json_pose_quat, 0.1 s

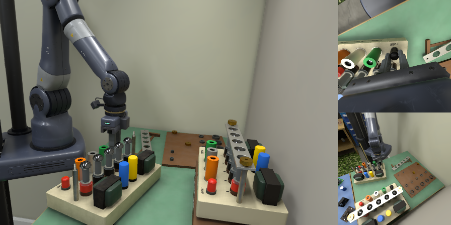R 238 -228 885, 0 0 -100, 62 79 0, 23. Base. Camera 33 -991 1255, 44 85 -29, 89 -44 7
{"arm": {"position": [0.238, -0.228, 0.885], "rotation": [0.000, 0.326, 0.945, 0.000], "gripper": 0.023}, "base": [0.000, 0.000, 0.000]}

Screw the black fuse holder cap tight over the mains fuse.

{"arm": {"position": [0.238, -0.228, 0.883], "rotation": [0.000, 0.348, 0.937, 0.000], "gripper": 0.018}}
